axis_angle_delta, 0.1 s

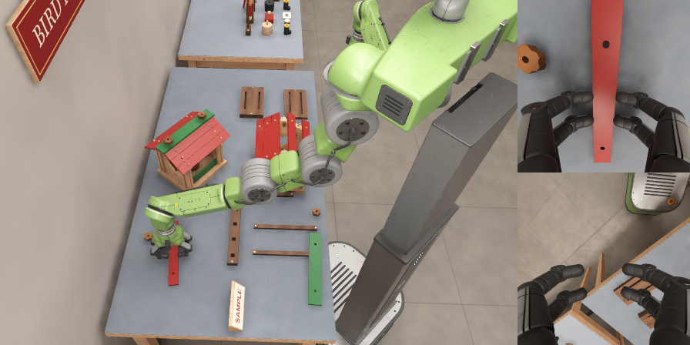R 471 -422 200, 0 0 -100, -10 99 0, 48, tips 18 -32 131, 18 32 131, -18 32 131, -18 -32 130. L 395 549 1, 0 0 -100, -59 -81 0, 28, tips 18 22 131, 18 -21 131, -18 -21 131, -18 22 131. Base. Camera -270 803 1254, 45 -43 -78, -68 -73 1

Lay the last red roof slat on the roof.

right position: 0.0 0.0 0.0; gripper: 4.8; thumb: 0.0 0.0 0.0; index: 0.0 0.1 0.0; middle: 0.0 0.1 0.0; ring: 0.0 0.0 0.0
left position: 0.0 0.0 -0.1; gripper: 1.1; thumb: 0.0 -0.3 -0.2; index: 0.0 0.5 -0.2; middle: 0.0 0.7 -0.3; ring: 0.0 -0.7 -0.3
base: 0.0 0.0 0.0
